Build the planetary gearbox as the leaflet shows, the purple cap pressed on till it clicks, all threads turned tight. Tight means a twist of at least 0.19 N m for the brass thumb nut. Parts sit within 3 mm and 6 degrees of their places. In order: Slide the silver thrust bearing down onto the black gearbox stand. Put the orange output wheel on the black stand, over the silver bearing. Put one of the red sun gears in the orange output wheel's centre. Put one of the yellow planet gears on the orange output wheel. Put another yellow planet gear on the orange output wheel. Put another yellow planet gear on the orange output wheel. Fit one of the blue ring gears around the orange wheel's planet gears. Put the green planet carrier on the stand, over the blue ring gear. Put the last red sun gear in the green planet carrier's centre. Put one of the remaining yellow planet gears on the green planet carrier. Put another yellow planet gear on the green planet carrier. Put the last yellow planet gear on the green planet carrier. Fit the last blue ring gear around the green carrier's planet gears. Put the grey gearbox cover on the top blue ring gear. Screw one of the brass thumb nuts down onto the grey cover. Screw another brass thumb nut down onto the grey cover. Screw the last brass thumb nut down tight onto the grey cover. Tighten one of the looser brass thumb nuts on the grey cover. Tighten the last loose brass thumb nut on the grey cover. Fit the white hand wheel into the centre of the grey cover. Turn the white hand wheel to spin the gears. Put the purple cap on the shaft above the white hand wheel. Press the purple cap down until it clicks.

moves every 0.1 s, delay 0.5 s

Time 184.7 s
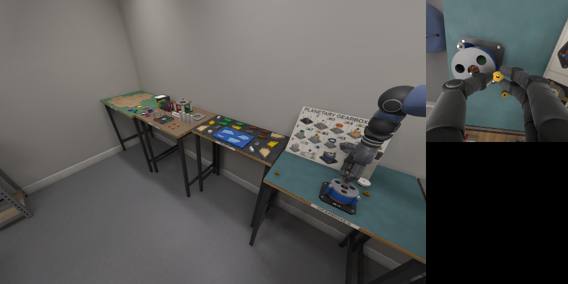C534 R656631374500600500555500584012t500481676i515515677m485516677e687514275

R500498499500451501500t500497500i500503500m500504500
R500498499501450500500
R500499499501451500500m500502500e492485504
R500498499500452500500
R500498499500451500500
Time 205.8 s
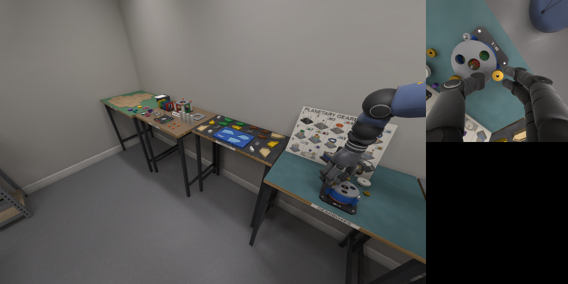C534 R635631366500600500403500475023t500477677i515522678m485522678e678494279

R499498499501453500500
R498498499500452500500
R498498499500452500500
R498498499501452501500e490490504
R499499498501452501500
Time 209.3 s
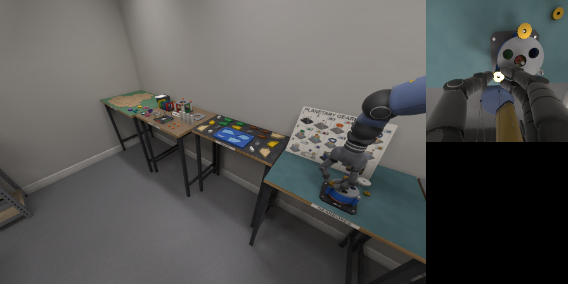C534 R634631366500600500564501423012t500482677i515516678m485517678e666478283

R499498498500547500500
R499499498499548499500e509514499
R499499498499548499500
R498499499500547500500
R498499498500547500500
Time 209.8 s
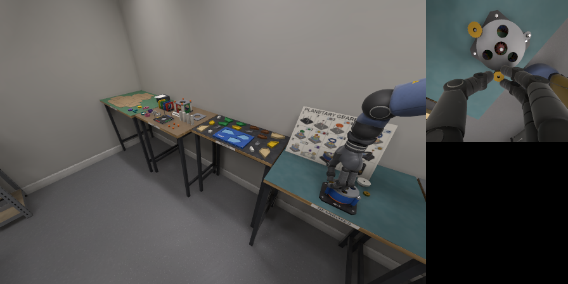C534 R635631366500600500479500402012t500482676i515516678m485517678e672485281

R499498498500547500500e508514498
R498499499500548500500
R498499499500548500500
R498498499499547500500
R498499499499547500500e506513500
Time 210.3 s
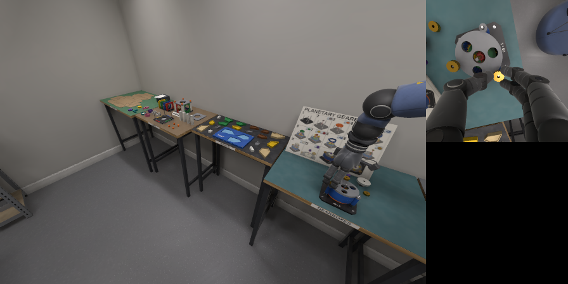C534 R635631366500600500410500457012t500482677i515516678m485517678e677493278

R498499500500548500500
R498498500500548499500
R498499500500547500500
R498499500500547500500
R498499500500548500500e506513499
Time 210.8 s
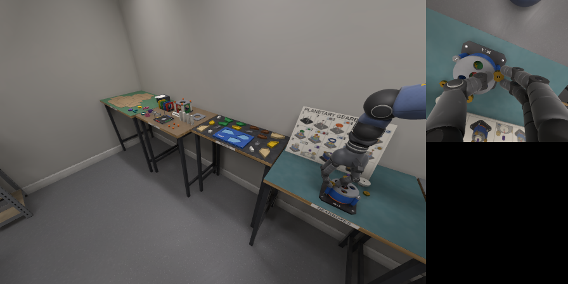C534 R635631365500600500410500544012t500482677i515516678m485517678e681500277

R498499501500547499500
R498499501500548499500
R499499501500539500500
R499499500501519500500m500494498
R499498500501505500500
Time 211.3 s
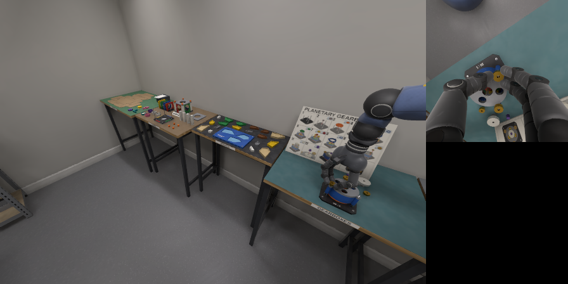C534 R635631365500600500480500598012t500481677i515516677m485516678e685507276

hold
hold
R500499500500496499500t500506498i500498499m500496499e497492502
R500499500500490499500t500501500i500499500m500499500e494485503
R500498500501475500500t500499500i500501500m500502500
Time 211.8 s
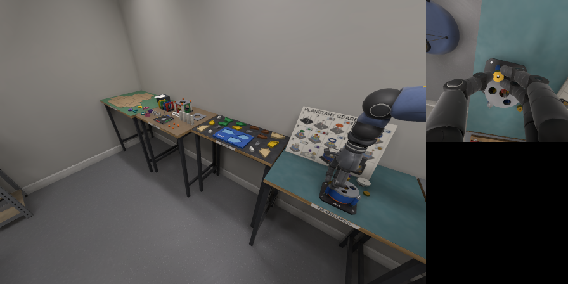C534 R634631365500600500549500587012t500481677i515516677m485516678e687512276

R500499500501460501500t500498500i500503500m500503500e496489498
R500499499500452500500t500497500i500504500m500505500
R500499499500452500500t500498499
R500498499501452500500t500498499m500502500
R500498499501452500500
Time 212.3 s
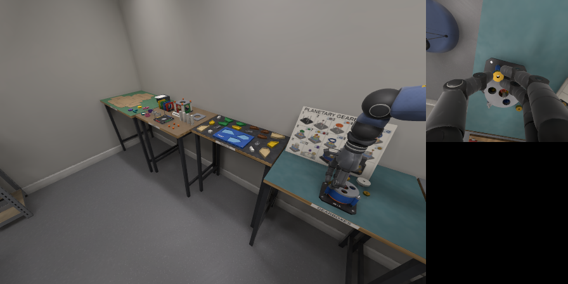C534 R634631365500600500544500590013t500480677i515516677m485516678e685509277

R500498499500452500500i500501500e494488503
R500498500500452500500i500501500
R500498500500451500500t500501500i500502500m500501500
R499499500500452501500e494490502
R500498500501453501500
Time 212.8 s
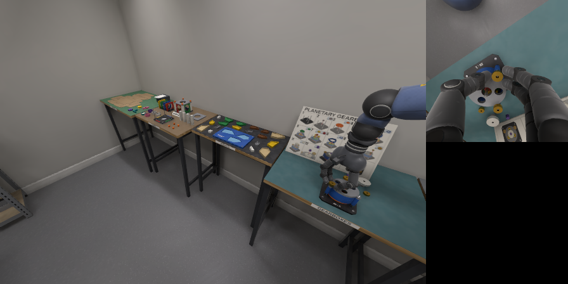C534 R635631365500600500462500593021t500477677i515520678m485521678e682502277

R499498499501452500500
R499498499501451500500
R499498500500452500500e491487506
R499498500500452500500
R499498500501452500500
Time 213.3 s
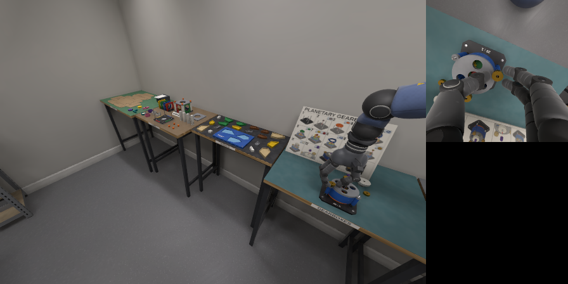C534 R635631366500600500403500525023t500476676i515522678m485522678e678495279

R498499499501452500500
R499498499500453500500e490488506
R498498500500452500500
R498498499501452500500
R499498498501453501500e491490504
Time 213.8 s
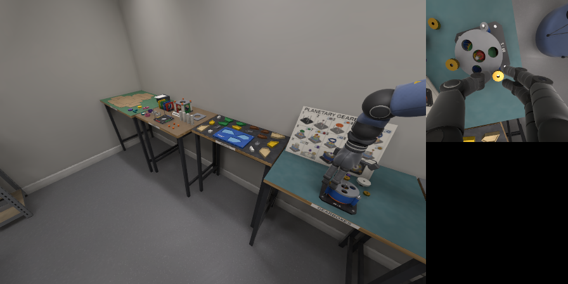C534 R635631366500600500421500439023t500477676i515522678m485522678e673487281

R499498498500452501500
R498498499500452500500
R498499499501452500500
R499498499501452500500
R500498498500452500500e489490507
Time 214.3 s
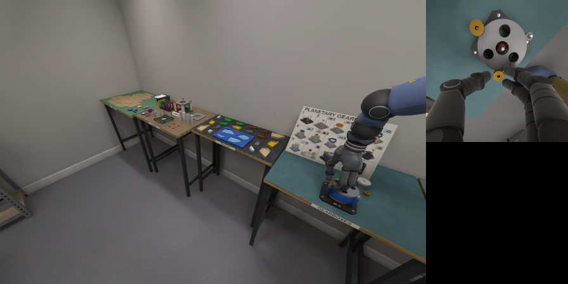C534 R634631366500600500501500400023t500477676i515522678m485522678e667480283

R499498498500452501500
R498498498500452501500e489491506
R500498498501452500500
R500498498501452500500
R499498498500454500500e488491509
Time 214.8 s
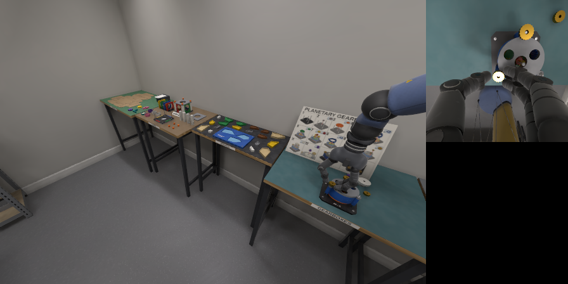C534 R634631366500600500580500440023t500477676i515522678m485522678e661473286

R499499498500469500500
hold
R499499498500498501500
hold
R499498499
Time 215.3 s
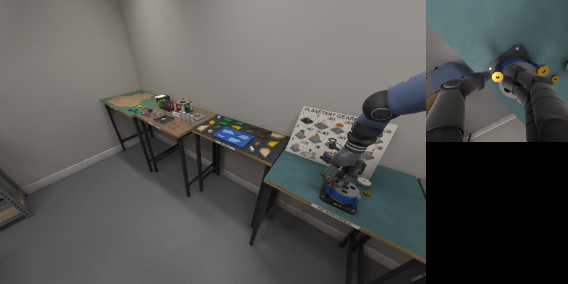C534 R634631366500600500596500528023t500477676i515522678m485522678e654466288

Rt500502500i500498500m500498500
R499498499500503499500t500504500i500496500m500495500
R499498499500505500500t500504500
R499498499500506500500t500504500i500496500m500495500
R500499499500508500500t500499500i500496500m500499500
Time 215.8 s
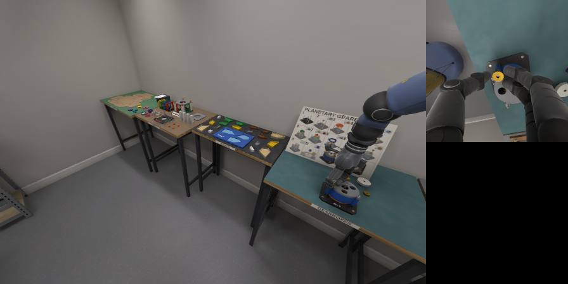C534 R634631365500600500585500553023t500477676i515522678m485522678e651465290

R499499500500521500500i500496500
R499498500500537499500t500503499i500499500m500498499e511511498
R499499499500546499500t500507498i500498499m500495498
R499499499500548500500t500511497i500496498m500492498e515514496
R499498500500548500500t500510496i500494497m500492497
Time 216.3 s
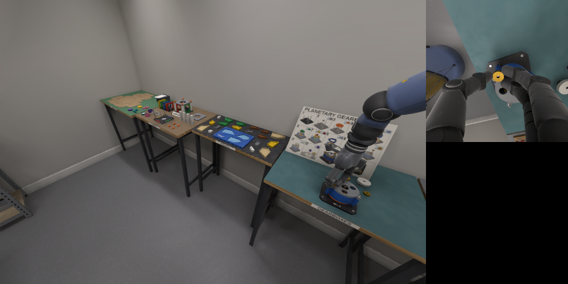C534 R634631365500600500588500548016t500480677i515518678m485518678e652465289

R500498500500547499500
R500498500500547499500t500509497i500494498
R500498500500547500500
R500498499500548500500e512514498
R500498499500548499500
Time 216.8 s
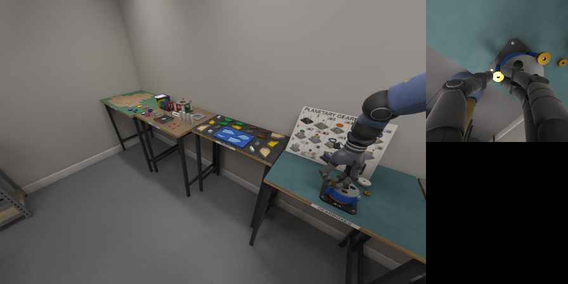C534 R634631366500600500598500482013t500481676i515516678m485517678e657469287

R499498499500548499500
R499498499500548500500
R500498499499547500500
R499498499499547500500e510514499
R499498499500548500500
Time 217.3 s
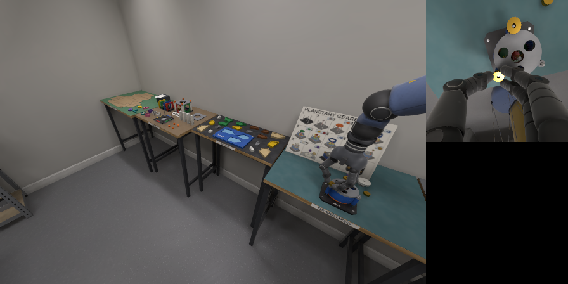C534 R634631366499600500547501412012t500481676i515516677m485517678e664476284

R499498498500548499500
R499498498500548500500
R499498499499548500500e509515499
R499498499499547500500
R498498499500547499500
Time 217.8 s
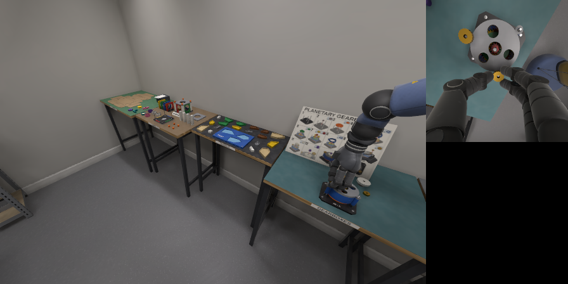C534 R635631366500600500460500409012t500482676i515516678m485517678e670484282

R498498499500547500500e509515498
R498498499500548500500
R498498499500548500500
R498498499500548500500
R498498499500547500500e507514499
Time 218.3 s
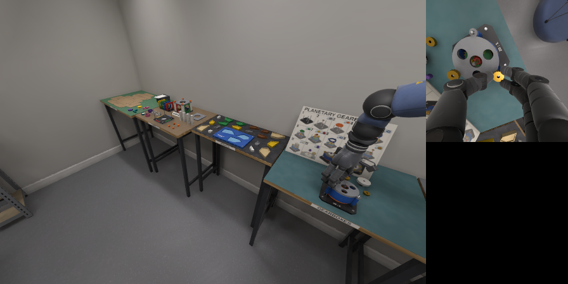C534 R635631366500600500403500476012t500482676i515516678m485517678e676491279

R498498500500547500500
R498498500500548500500
R498498500500548500500
R498498500500547500500e506513500
R498498500500547499500
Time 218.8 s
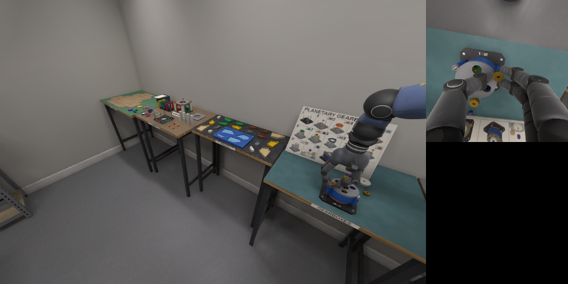C534 R635631365500600500422500562012t500481677i515515678m485517678e680498277

R498498500500547499500
R499498500500535500500
R499498500500515500500
hold
hold
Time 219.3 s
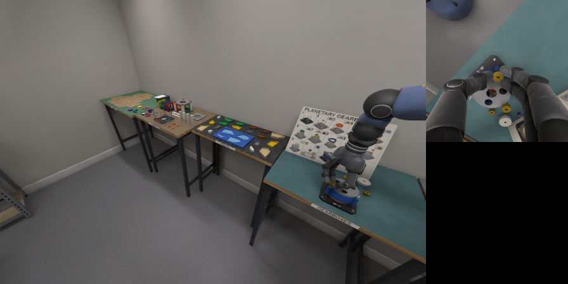C534 R634631365500600500501500600012t500481677i515515678m485517677e684505277

R499498500501497500500t500507497i500496498m500495499
R499498500501491500500t500502500i500499500m500499500
R500498499500475500500t500499500i500501500m500501500
R500498499500459500500t500498500i500502500m500502500e495489501
R500498500501452500500t500497500i500504500m500504500
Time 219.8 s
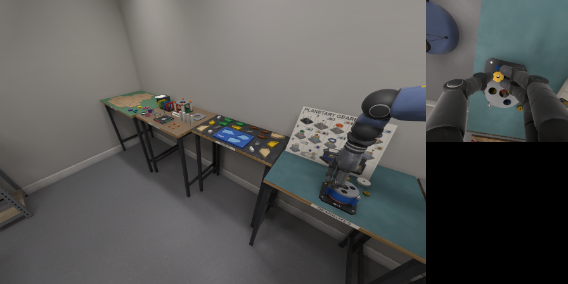C534 R634632365500600500549500587012t500481677i515515677m485517677e685509277

R500498499501452500500
R500498499500453500500t500498500
R500499499500452500500e494488503
R500499500500452500500i500502500
R500498499500452500500t500500499
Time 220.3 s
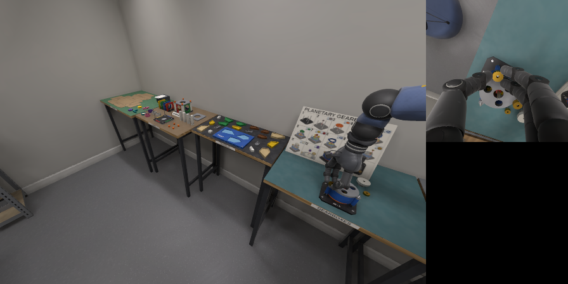C534 R634631365500600500515500599016t500479677i515517678m485518678e684506277

R500498499500452501500m500501500e494490502
R500498500501452501500i500501500
R500498500501452500500
R499498500501452500500
R498498500500452500500e492488505
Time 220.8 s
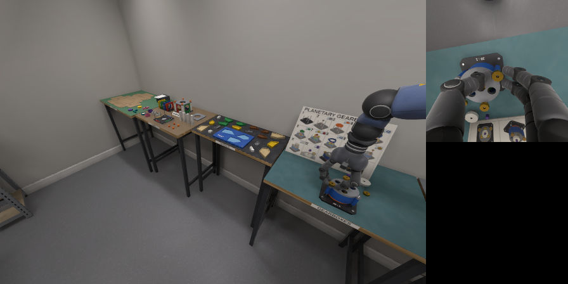C534 R635631365500600500431500572022t500476677i515520678m485521678e681499278

R498498500500452500500
R499498499500452500500
R499498499501453500500e492489504
R499499499501452501500
R499499499500452500500
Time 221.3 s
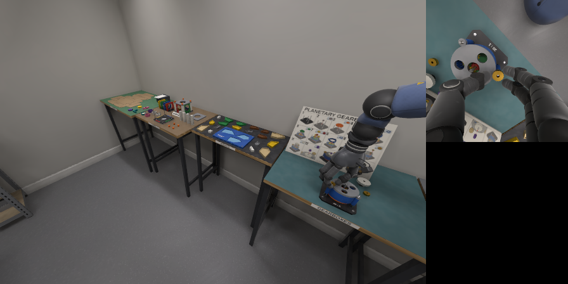C534 R635631366500600500401500488023t500476676i515522678m485522678e677492279

R499498500500452500500e490489506
R498498499501453500500
R498498499501452501500
R498498498500452501500e490489506
R499498499500452500500
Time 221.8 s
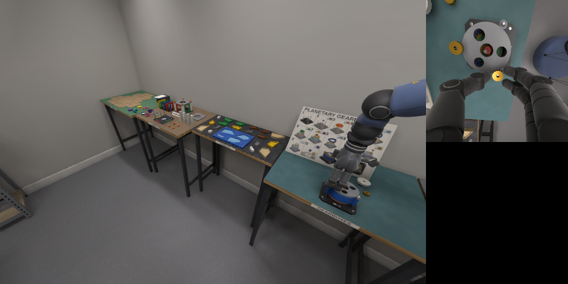C534 R635631366500600500449500414023t500476676i515522678m485522678e671485281

R498498499501452500500
R499498498501453500500
R500498497500453500500e489490507
R499498498500452500500
R498498499500452501500e488490507
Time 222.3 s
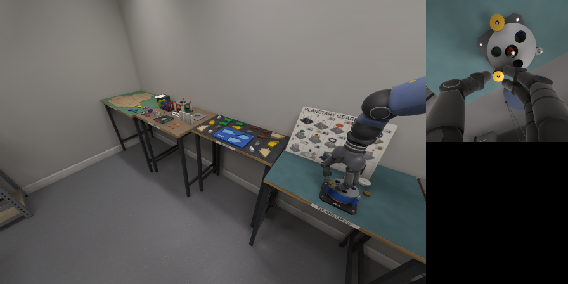C534 R634631366500600500537500407023t500476676i515522678m485522678e665477284

R499499498500452501500
R500499498501452500500
R500498498501453500500
R499498498500469501500
R499498498500488500500
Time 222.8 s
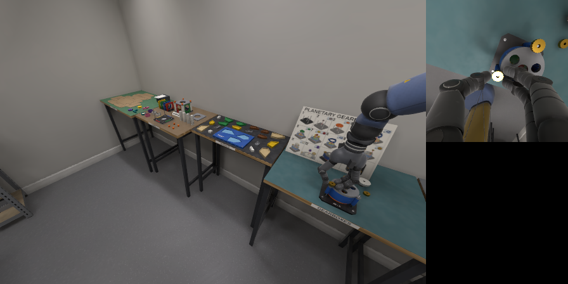C534 R634631366500600500596500473023t500476676i515522678m485522678e658470287

hold
R499498499500500500500
Rt500502500i500498500m500498500
R499499499500503500500t500504500i500495500m500495500
R499499499500505500500t500504500
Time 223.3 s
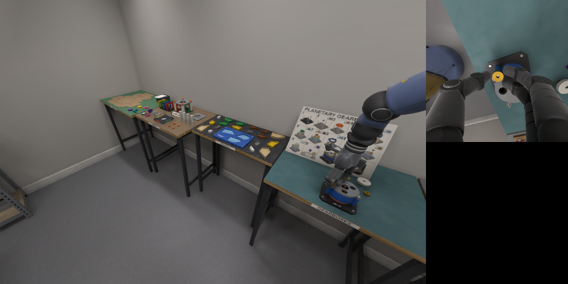C534 R634631365500600500586500551023t500476676i515522678m485522678e652465289

R500498499500506500500t500504500i500495500m500495500e502503502
R500498499500508500500t500499500i500495500m500499500
R499498500500521500500t500501500i500499500
R499498500500537500500t500504499i500498499m500497499
R499499499500546499500t500508497i500497498m500494498
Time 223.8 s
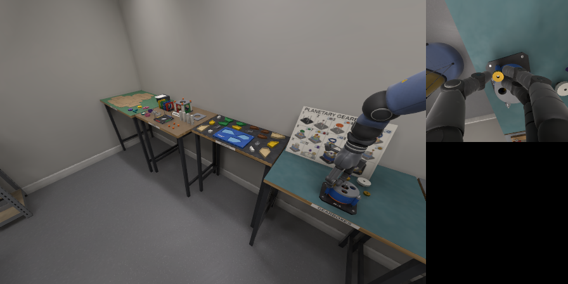C534 R634631365500600500586500551018t500479676i515519678m485519678e652465289

R499499500500548499500t500510496i500495498m500491497e514513498
R499499500500547500500i500495498
R499498500500547500500t500509497i500494498
R500498500500547499500
R500499500500548499500e512514498
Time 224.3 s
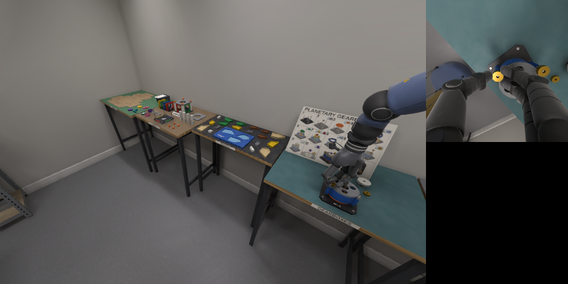C534 R634631366500600500599500510014t500480677i515516678m485518678e655467288

R500498499500548500500
R500498499500548500500
R500498499500548500500
R499498499499548500500e510514500
R499498499499547499500
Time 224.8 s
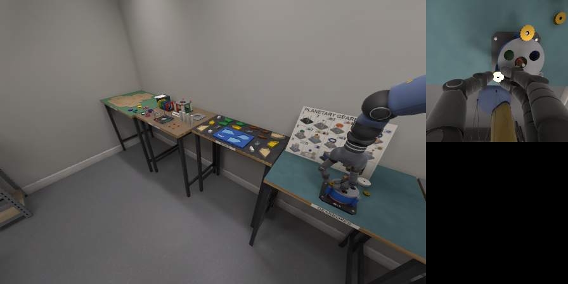C534 R634631366500600500569500428012t500482676i515515677m485517678e662474285

R499498499500547499500
R499498499500548500500
R499498499500547500500e511515498
R499498499500547500500
R499498499500548500500
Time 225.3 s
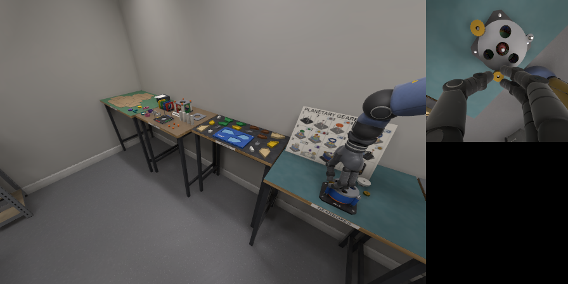C534 R635631366500600500485500401012t500482676i515515678m485517678e668481282

R499498499499547500500
R499498499499547500500e507514500
R498498499500548499500
R498498499500548499500
R498498500500548500500
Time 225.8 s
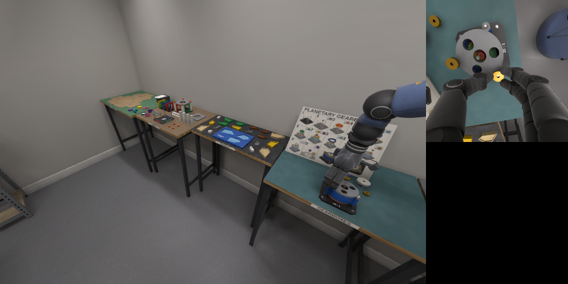C534 R635631366500600501413500451012t500482676i515515678m485517678e674488280

R499498500500548500500e508515498
R499498500500547500500
R498498500500547500500
R498498500500547499500e507514500
R498498500500548499500
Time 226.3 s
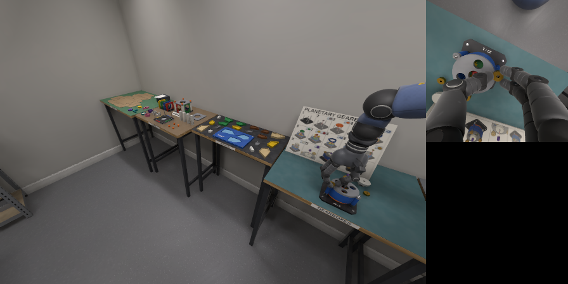C534 R635631365500600500408500538012t500481676i515515677m485517678e679496278

R498498500500547500500
R499498500500547500500e506513499
R499498500500548500500
R499498500500535499500
R499498500500515499500
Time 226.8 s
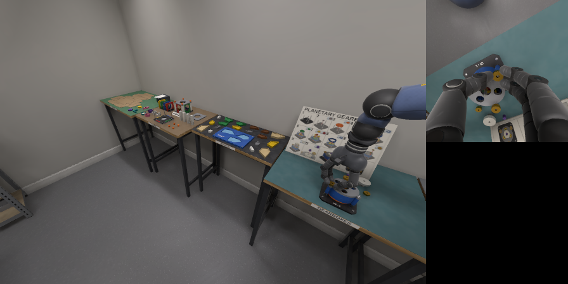C534 R634631365500600500473500596012t500481676i515515677m485516678e682503277

hold
hold
R499498499501496500500t500507498i500497499m500495498
R500498499501491500500t500502500i500499500m500499500
R500498499500475500500t500499500i500501500m500501500
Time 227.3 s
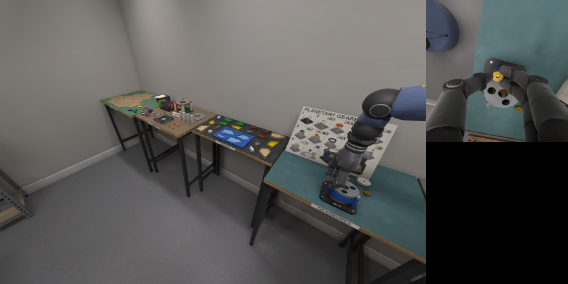C534 R634631365500600500548500588012t500481676i515514677m485516678e685509277

R500499499500460500500t500498500i500502500m500503500e496490501
R500499499501453500500t500497500i500504500m500504500
R500498499501452500500
R500498499500452500500t500498499
R500498499500452500500t500499499i500503500m500502500e494488503
